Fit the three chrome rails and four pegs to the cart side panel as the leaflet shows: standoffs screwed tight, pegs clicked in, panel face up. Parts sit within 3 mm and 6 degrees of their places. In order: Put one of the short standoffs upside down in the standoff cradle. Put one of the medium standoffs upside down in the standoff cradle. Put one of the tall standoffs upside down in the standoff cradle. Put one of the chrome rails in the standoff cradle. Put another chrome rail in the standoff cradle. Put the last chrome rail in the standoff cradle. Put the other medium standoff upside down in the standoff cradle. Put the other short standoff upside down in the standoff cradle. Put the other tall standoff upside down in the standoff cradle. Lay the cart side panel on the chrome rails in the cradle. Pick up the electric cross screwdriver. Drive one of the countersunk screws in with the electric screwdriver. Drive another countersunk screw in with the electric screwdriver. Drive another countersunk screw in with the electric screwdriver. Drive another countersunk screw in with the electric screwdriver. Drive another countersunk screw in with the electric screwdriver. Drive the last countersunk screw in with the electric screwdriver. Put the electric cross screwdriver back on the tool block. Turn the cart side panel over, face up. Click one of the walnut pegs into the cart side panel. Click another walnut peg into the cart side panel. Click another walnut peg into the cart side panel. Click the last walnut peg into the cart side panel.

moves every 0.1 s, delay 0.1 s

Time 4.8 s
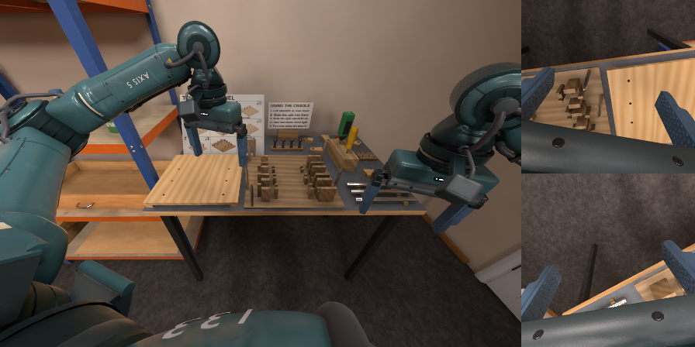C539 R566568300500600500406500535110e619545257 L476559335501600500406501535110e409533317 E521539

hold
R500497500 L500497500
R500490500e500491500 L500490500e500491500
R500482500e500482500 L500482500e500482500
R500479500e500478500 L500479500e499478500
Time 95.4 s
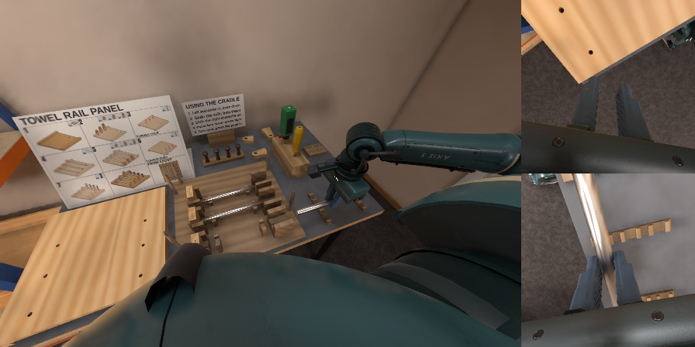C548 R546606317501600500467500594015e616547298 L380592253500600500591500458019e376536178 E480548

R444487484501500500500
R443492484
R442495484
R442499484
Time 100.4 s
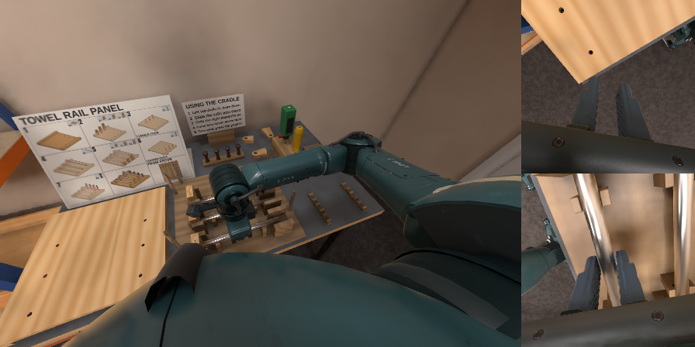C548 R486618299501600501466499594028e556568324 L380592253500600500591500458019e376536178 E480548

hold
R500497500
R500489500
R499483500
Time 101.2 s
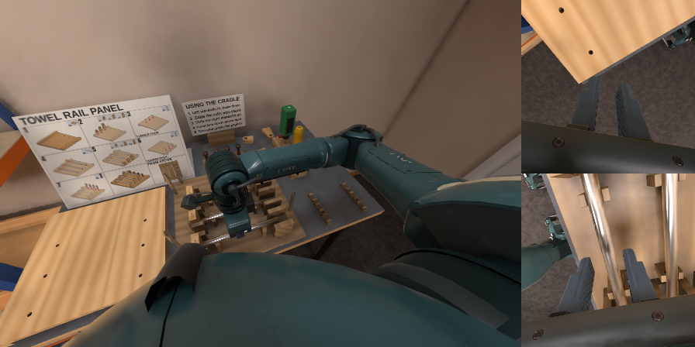C548 R486608299501600501466499594033e555563326 L380592253500600500591500458019e376536178 E480548

R500486500e498489504
R500489500e499488504
R500494500
hold
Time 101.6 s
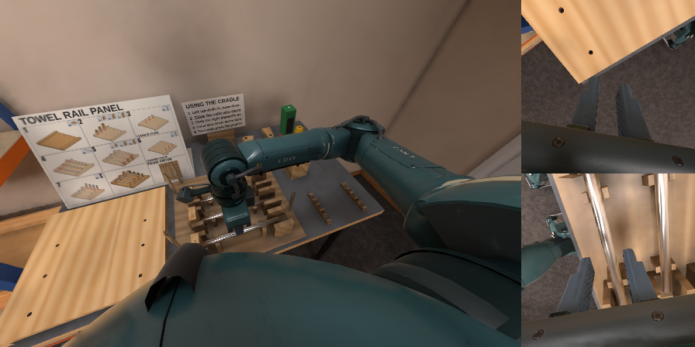C548 R486603299501600501466499594033e554559327 L380592253500600500591500458019e376536178 E480548

hold
hold
B508500500
B522500500
B536501501
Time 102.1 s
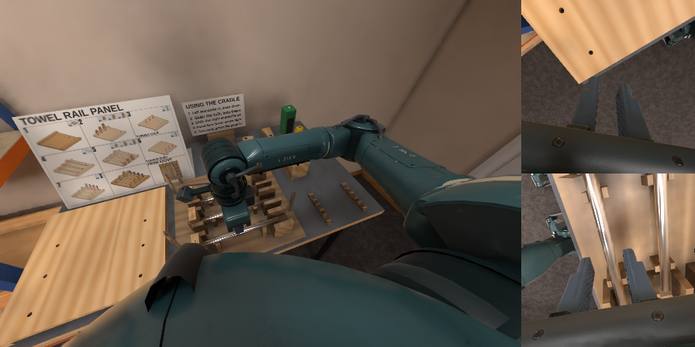C548 R486603300501600501466499594033e553559329 L380592253500600500591500458019e375536180 E480548

B541501501
B535501501
B520500500
hold
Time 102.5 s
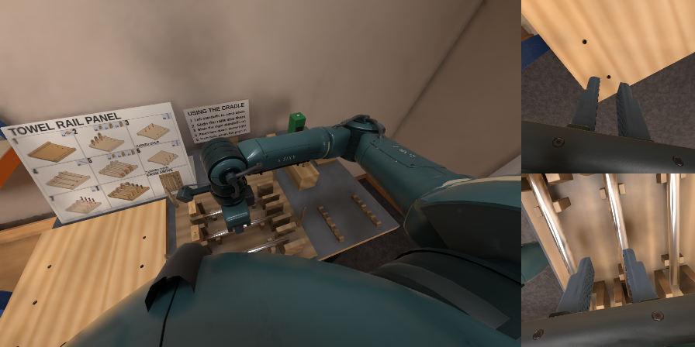C548 R486603299501600501466500594033e554559327 L380592253500600499591500458019e376536178 E480548

hold
hold
hold
hold
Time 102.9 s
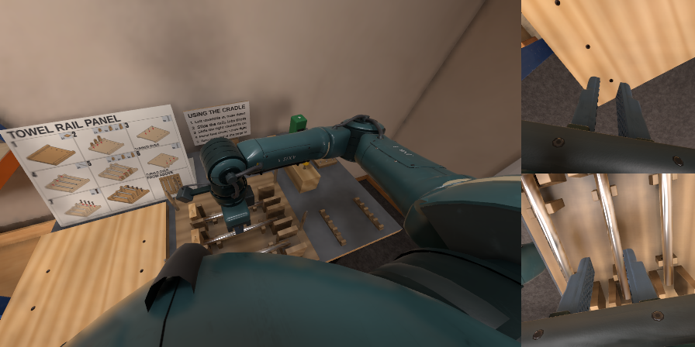C548 R486603299501600501466499594033e554559327 L380592253500600500591500458019e376536178 E480548

hold
R504500514500500499523
R509500531501500498500
R513500545501500497500
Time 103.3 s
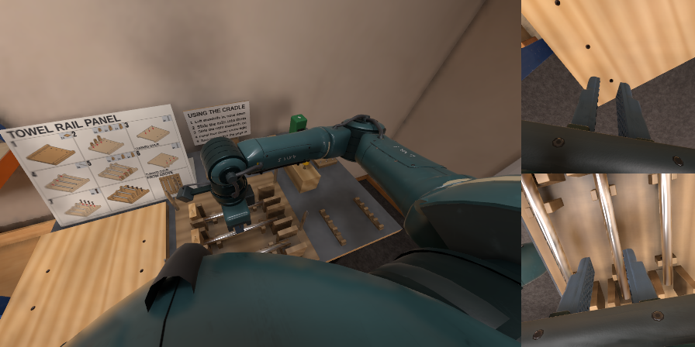C548 R487603303502600501466500594040e558558327 L380592253500600500591500458019e376536178 E480548

R515501551501500497500
R516501555502500496500
R517500556502500495500
R517500556502500495500
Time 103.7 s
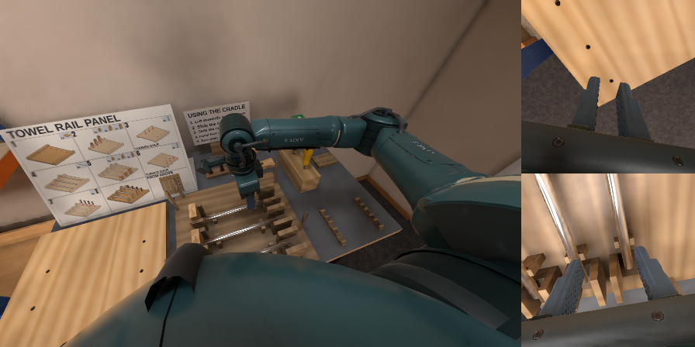C548 R494603325507600503466500594056e565554327 L380592253500600500591500458019e376536178 E480548

R517500556502500495500
R517500556503500494500
R517500557503500494500
R516500556502499495500
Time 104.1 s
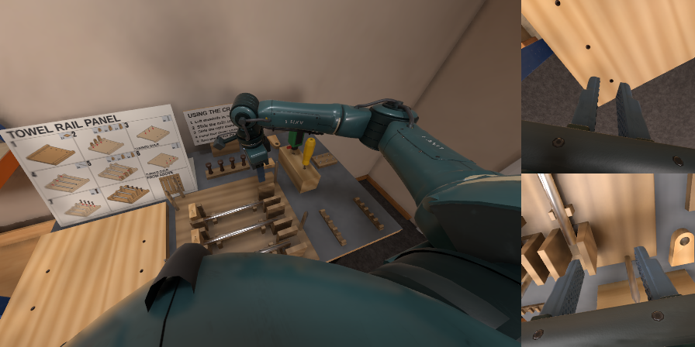C548 R501603349515599505466500594056e565550328 L380592253500600500591500458019e376536178 E480548

R516501556502499495500
R516504556503500496500
R515509552503500496500
R510519537502500497500
